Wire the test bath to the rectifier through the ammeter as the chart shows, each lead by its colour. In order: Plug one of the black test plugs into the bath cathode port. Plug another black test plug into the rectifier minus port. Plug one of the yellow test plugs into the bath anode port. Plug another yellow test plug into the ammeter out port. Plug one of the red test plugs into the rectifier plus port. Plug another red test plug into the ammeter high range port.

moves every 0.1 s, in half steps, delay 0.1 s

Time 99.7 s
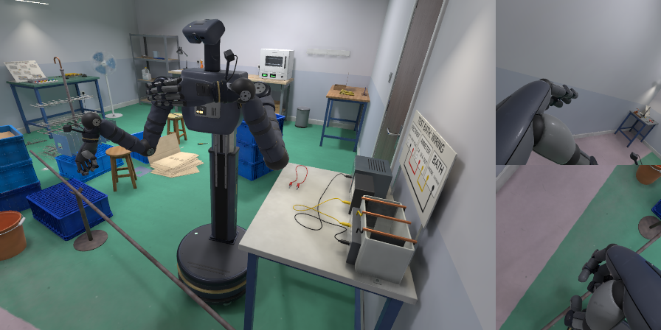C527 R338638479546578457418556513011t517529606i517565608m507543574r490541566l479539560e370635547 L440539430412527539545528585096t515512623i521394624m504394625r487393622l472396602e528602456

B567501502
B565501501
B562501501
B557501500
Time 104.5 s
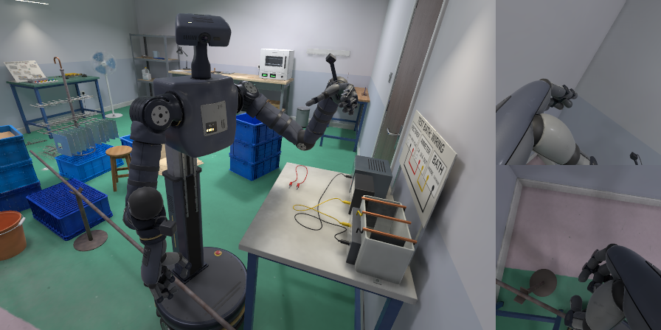C527 R466638356559578522452556432011t517529606i517565608m507543574r490541566l479539560e416635418 L555539427426527438444527578088t515512623i518395624m504424620r488414622l472405607e567602519

Lm502532455r502545449l507558460
Lr502519456l502531454
Lm500501489l501506469
Lm500501496l501499491
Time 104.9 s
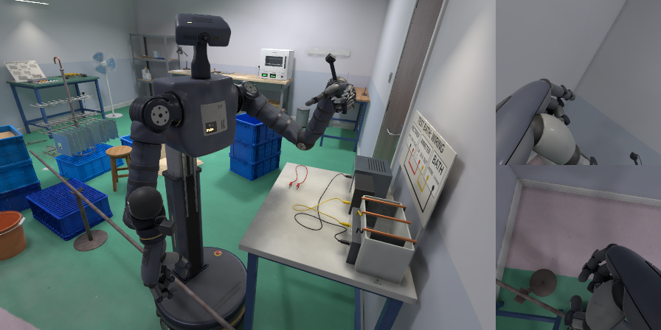C527 R465638356559578522452556432011t517529606i517565608m507543574r490541566l479539560e416635418 L555539427426527438444527578072t515512623i515395624m506456576r490460568l478461564e567602519

Lr500500498l501500496
Lt500499500i500502501
L500512514500498500500t500491502i500515502
L502530537497494501500t500488501i500517499
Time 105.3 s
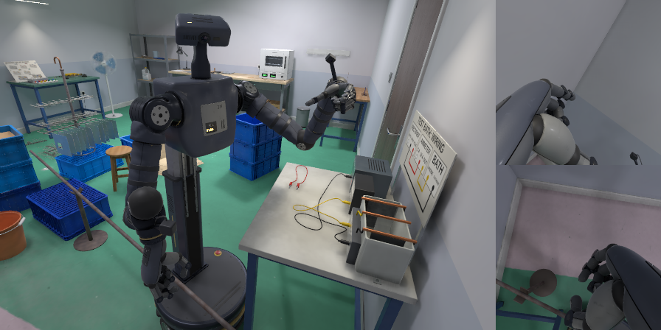C527 R465638356559578522452556432011t517529606i517565608m507543574r490541566l479539560e416635418 L555540428426527438444527578067t515510624i515399625m506457574r490460566l479461560e567603520

L505548561497490501500t500486500i500513497
L506564578496488502500t500488495i500510487
L506570585496488502500t500489489i501511484
L505572587497486501500t500488484i501511487
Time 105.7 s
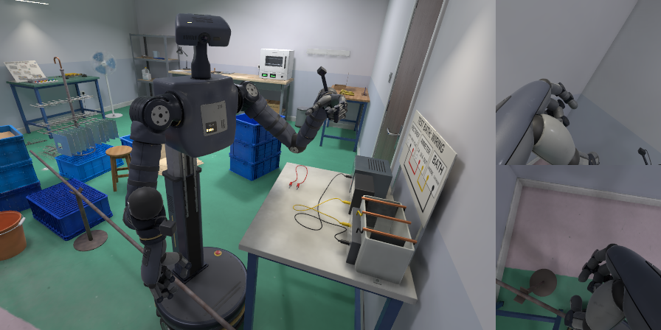C527 R466638357559578522452556432011t517529606i517565608m507543574r490541566l479539560e416635418 L556553443432524430437529572040t516492620i515419614m506457574r490460566l479461560e559615539

L505572587500486500500t500490487i501510494e428552601
L504572584503486499500t501488492i501510499e418546594
L504572584504484501500t501490497i501505500e409538591
L505572587506482499500t502489499i501505500
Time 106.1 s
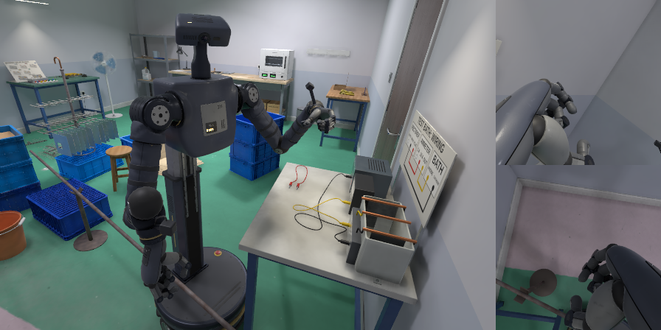C527 R466638356559578522452556432011t517529606i517565608m507543574r490541566l479539560e416635418 L558569462442525423428528563020t516478607i517431608m506457574r490460566l479461560e541625561

L505572587507482497500t500500499i500501499
L506572585508482498500t500502499i501504498m500500498r500500498l500499498
L506572585511482498500t500501500i500503500m500499500r500501500l500499500
L506572585513482499500t500497500m500500501r500500501
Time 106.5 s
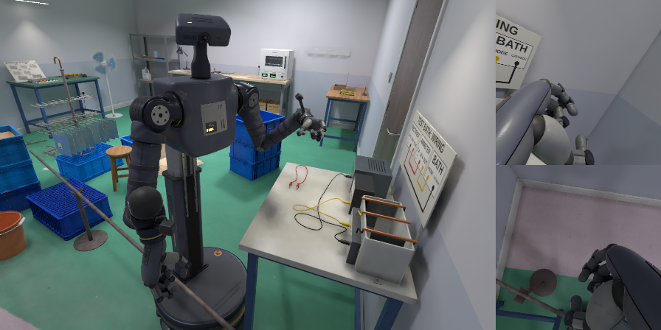C527 R465638356559578522452556432011t517529606i517565608m507543574r490541566l479539560e416635418 L559585481454531417420526554016t517477606i518434607m506456573r490460565l479461559e517629576

L504570584516482498500r500500501l500500501
L506570585518480498500t500499500i500501500e401494526
L506572585521482497500t501497499i501504498m500500499r500500499l500500499e409490519
L506572585522482496500t501498500i500500499m500499500l501500500
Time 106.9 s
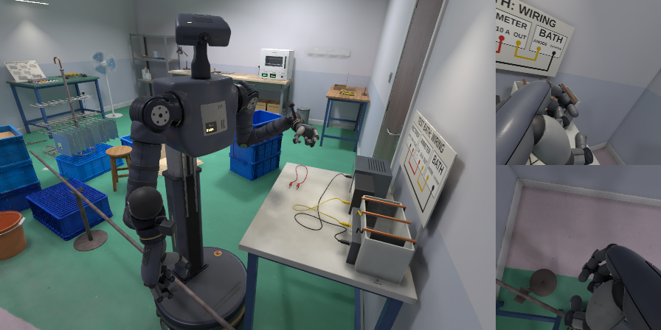C527 R465638357559578522452556432011t517529606i517565608m507543574r490541566l479539560e416635418 L561601500467543416413520544012t517473606i518436608m506457574r490460566l478461560e495627582

L507570584524482497500t500498499i500502499m500500499l501500499
L505570583527484496500t500499500i500498501m500500501l500501500
L505570583528486497500i500499501
L507570584531486497500t500500501r500500501
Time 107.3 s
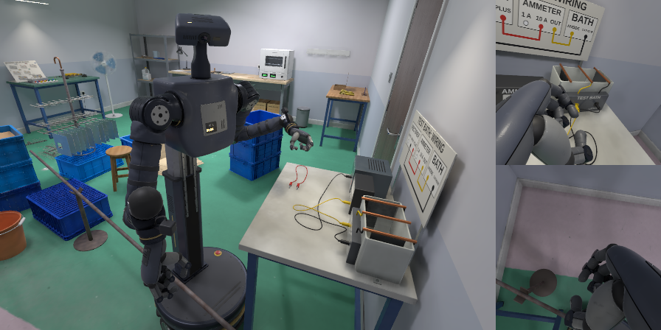C527 R465638356559578522452556432011t517529606i517565608m507543574r490541566l479539560e416635418 L562617518479559422408515537010t518471606i518436607m506457574r490460565l479461559e479622585

L508570582533486498500
L506568581533488498500
L505568580535490497500
L506568578537492498500
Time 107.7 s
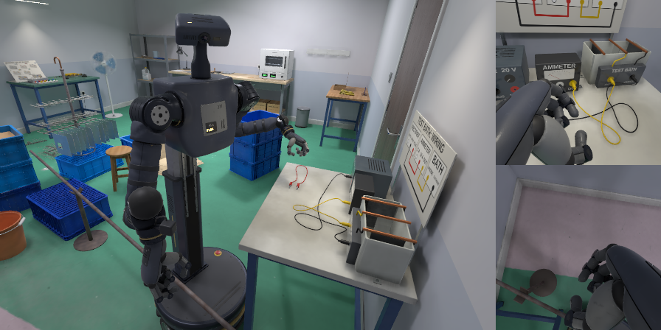C527 R465638356559578522452556432011t517529606i517565608m507543574r490541566l479539560e416635418 L564633537487578438405509531010t517471607i518435608m506457575r490460566l478461559e472617588

L508570575537492498500
L507574572537494498500
L506584559532494499500
L504594541522496500500
